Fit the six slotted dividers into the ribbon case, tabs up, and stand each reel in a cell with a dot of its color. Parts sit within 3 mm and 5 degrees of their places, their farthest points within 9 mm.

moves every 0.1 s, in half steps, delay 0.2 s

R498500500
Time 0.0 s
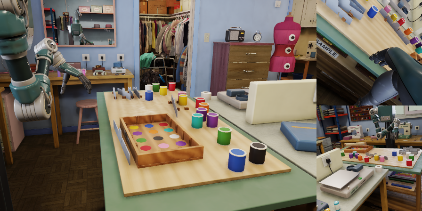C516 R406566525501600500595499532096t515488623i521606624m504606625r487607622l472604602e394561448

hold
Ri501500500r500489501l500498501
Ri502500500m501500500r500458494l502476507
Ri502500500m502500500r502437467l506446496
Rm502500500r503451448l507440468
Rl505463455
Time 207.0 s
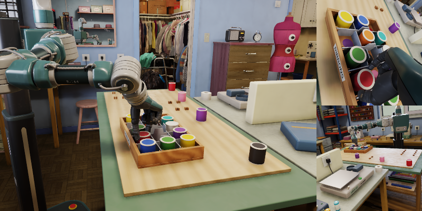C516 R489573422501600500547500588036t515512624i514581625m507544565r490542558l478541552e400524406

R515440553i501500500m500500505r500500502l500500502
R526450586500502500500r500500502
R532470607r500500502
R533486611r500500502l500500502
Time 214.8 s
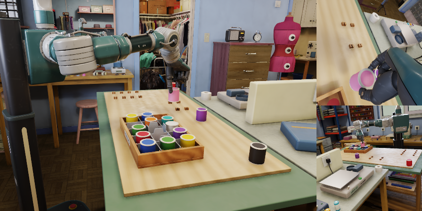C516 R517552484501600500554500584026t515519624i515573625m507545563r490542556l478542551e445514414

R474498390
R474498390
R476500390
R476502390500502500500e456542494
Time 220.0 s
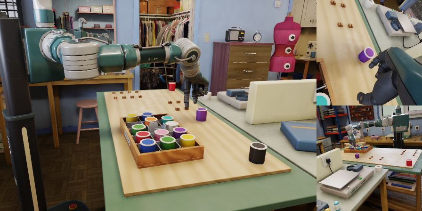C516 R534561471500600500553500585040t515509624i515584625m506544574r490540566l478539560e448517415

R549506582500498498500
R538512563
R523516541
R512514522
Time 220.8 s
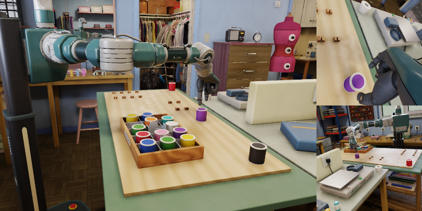C516 R549565494500600500552500586040t515509624i515584625m506544574r490540566l478539560e468514430

hold
R496518501
R494538501
R494544501
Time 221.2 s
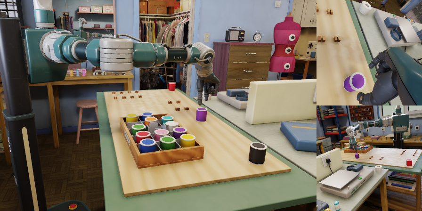C516 R549565493500600500551500586040t515509624i515584625m506544574r490540566l478539560e469514430

R496536501
R498522502
R496512499
hold
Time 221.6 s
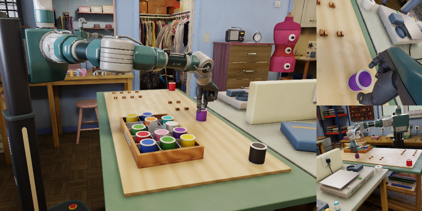C516 R549574494500600500551500586040t515509624i515584625m506544574r490540566l478539560e469515431

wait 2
R498498502
Rt500503500i500497500
R496500501t500509500i500491500
Rt500512500i500488500
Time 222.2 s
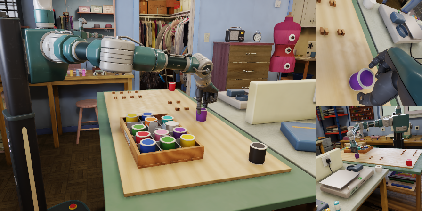C516 R549575493500600500551500586040t515509624i515584625m506544574r490540566l478539560e469515431

Rt501502500i501498500
R496498501t501507499i501493499m500500498r500500498l501501498
Rt501514498i502485497m500500497r500500497
Rt501520496i502480495m500500497r500500497l501500497
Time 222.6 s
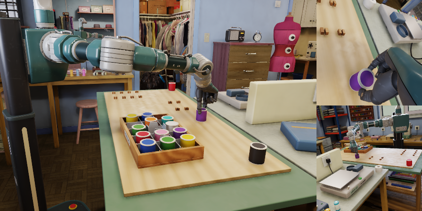C516 R549575494500600500551500586028t515517624i515576626m507544574r490540566l478539560e469515431

Ri502482496m500500497r500500497l501500497
R496494499t501521496i502481496m500500497r500500497
R498472500m500500497r500500497l500500498
R496446499m500500497r500500497l500500498
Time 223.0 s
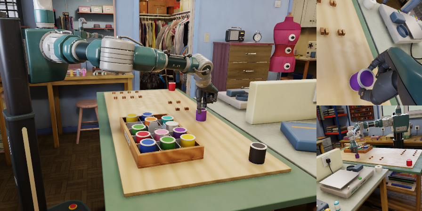C516 R549575494500600500551500586025t515519624i515573625m507544571r490540563l479539557e469515431

R487422496m500500497l500500498
R470412487i503480495m500500497r500501497l500501498
R447424468
R427448455500498500500m500500497l500501498
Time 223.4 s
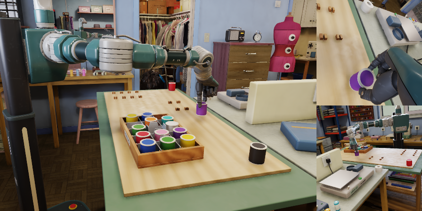C516 R548566493500600500551500586025t515519624i515574625m507544567r490540559l479540554e468515430

R412472444
R408484444m500501498r500501499l500501499e419522450
R408492444500498502500e417528453
R408498445e416524459
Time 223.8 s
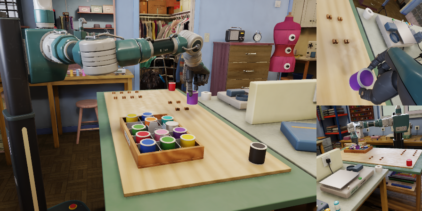C516 R535554485501600500550500586024t515519624i516573625m507544563r490541557l478541552e456515420

R408500445t503519496r499501499e407518462
R408500444500498500500e402520467
R408496444502496500500e405520475
R408498444e400522481
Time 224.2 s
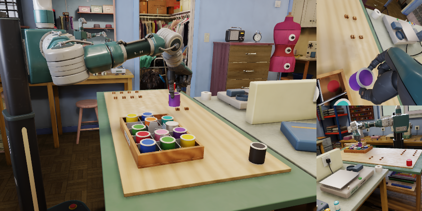C516 R516554473500600499550500587025t515519624i516573625m507545562r490542556l478542551e437520411

R410502446e402524489
R412504446500498502500
R419506451
R432510458
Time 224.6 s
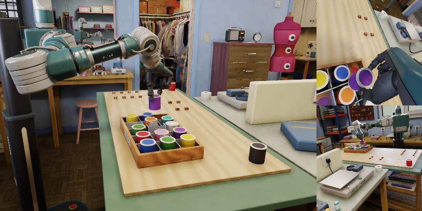C516 R497554461501600500549499587025t516519624i516573625m507545562r489542556l478542551e415525406

R454514472500498500500
R472516485t501514498i500487498r500501499
R489512496t501508499i500492499
hold
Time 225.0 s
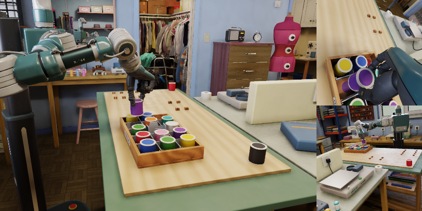C516 R482556452501600500548499588025t516519624i516573625m507545562r489542556l478542551e398528407

hold
hold
R502524500
R504548501e499520504
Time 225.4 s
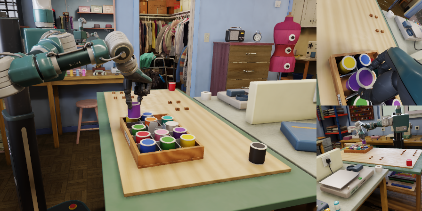C516 R481558451500600500547499588026t516519624i515574625m507545562r490543556l478542551e396528407

R504562501
R502560502t500510498i501490498
R500548502t500508499i501491499
R500532502t500511498i501489498
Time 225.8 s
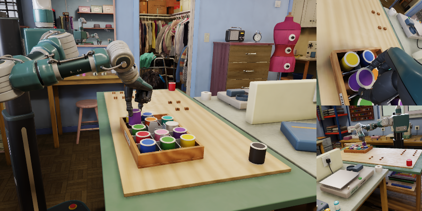C516 R482566451500600500547499588026t516519624i515574625m507545562r490543556l478542551e396531408

R500518502t500509499i501491499
R500508502
hold
hold
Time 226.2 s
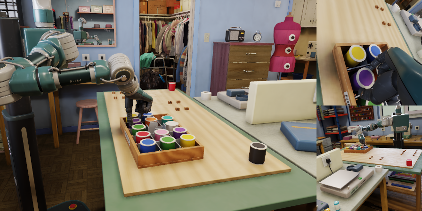C516 R482574450500600500547500588026t515519624i515574625m507545562r490543556l478542551e395533409

Rt501504499i501496499
Rt501500500i500499500
Rt500499500i500501500
Rt500499500i500502500
Rt500498500i500502500
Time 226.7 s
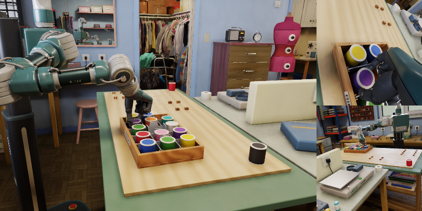C516 R482574450500600500547500588027t515518624i515575625m507545562r490543556l478542551e394533409

Rt500497500i500503500
Rt500492500i500508500m500499504r500499504l501498502
R499488504m500498507r500499503l501498503
R501462506t500496500m500499508r500498506l500498505
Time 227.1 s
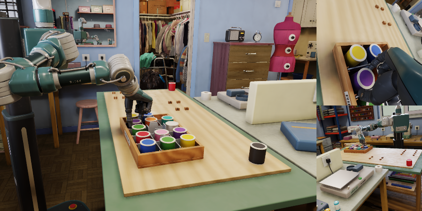C516 R482574450500600500547500588032t515515624i515578625m507545562r490543556l478542551e394533409

R504442521m500500506r500499504l500499504e521486494
R512434551m500500505e538482490
R518442582r500500502l501500502e559480490
R525462604r500500502l501500502e576480493
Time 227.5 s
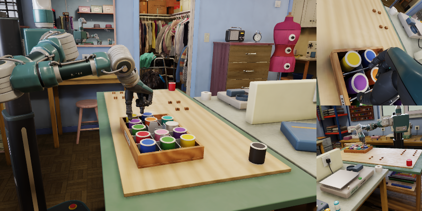C516 R482566453501600500547499588040t515509624i515584625m507543572r490541562l478539556e396531408

R527482612500502500500r500500502e584482496
R527494614r500500502l500500502e591480502
R525500614500502500500e598476507
R525500612e605478516
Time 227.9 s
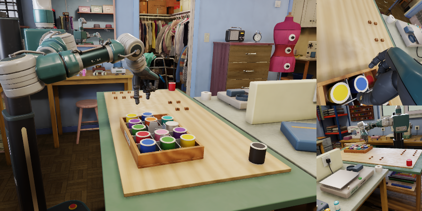C516 R487558474500600500548500588039t515509624i515584625m507543574r490541564l479539559e410527406

R525500614r500499501
R527500614
R525502614500502500500
R525500612
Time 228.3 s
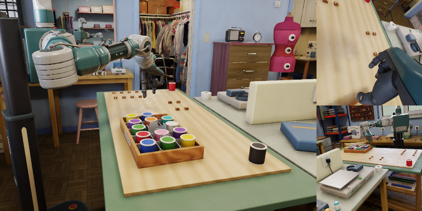C516 R493558497500600500548500588039t515509624i515584625m507543574r490540566l478539560e433521409

R525498612
R523500612
R523500612
R523500612500502498500
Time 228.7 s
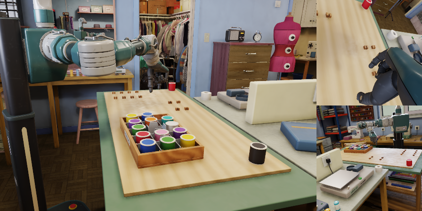C516 R499558521499600500549500587039t515509624i515584625m507543574r490540566l478539560e457516421

R523498612
R523498612
R524498610e560486600
R524498610e551480602
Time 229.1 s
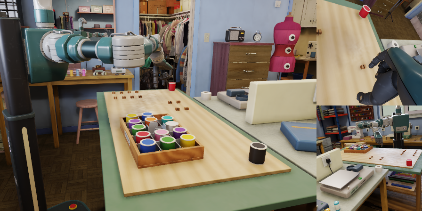C516 R505559544500600500549500587039t515509624i515584625m507543574r490540566l478539560e476513440

R524498610
R523498612500502498500
R523500612
R523498612
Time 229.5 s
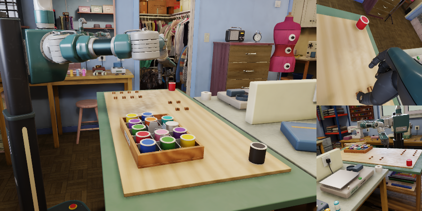C516 R511559567500600500549500587039t515509624i515584625m507543574r490540566l478539560e488509461

R524500610
R524498610e505496611
R524498610
R524498610
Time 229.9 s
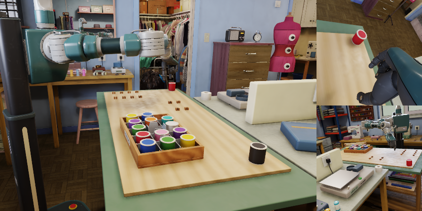C516 R517559591500600500550501587039t515509624i515584625m507543574r490540566l478539560e493509485

R524502610500502498500
R526504610
R524506608
R520514595
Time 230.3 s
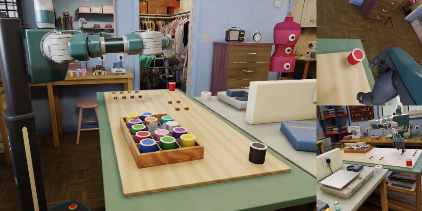C516 R522559614500600499551501586039t515509624i515584625m507543574r490540566l478539560e491509510

R516520574
R509524542
R505522519502502498500
R501512504
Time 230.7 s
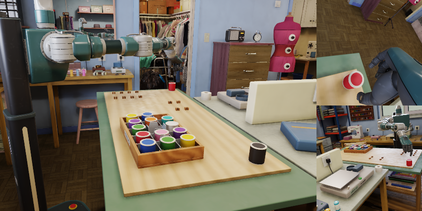C516 R526562633500600499551501586039t515509624i515584625m507543574r490540566l478539560e481513535

hold
hold
hold
hold
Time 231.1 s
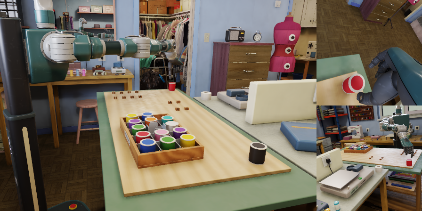C516 R527565634500600500551500586039t515509624i515584625m507543574r490540566l478539560e478515539

R494498497
R495498495
R495498495
hold
hold
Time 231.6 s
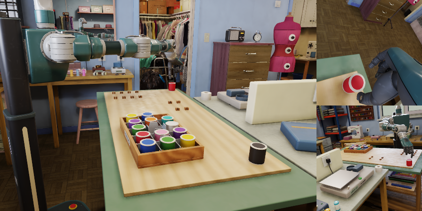C516 R527565634500600500552500586039t515509624i515584625m507543574r490540566l478539560e479515538

R492512497
R490524496
R493528495
R492522497e499508504
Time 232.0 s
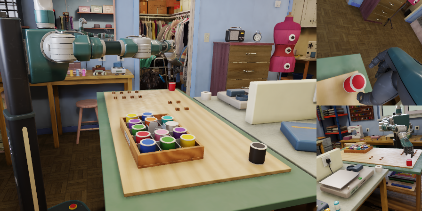C516 R527566633500600500551500586039t515509624i515584625m507543574r490540566l478539560e479516537

R492526499e497508508
R494528499
R496524499
R496512499
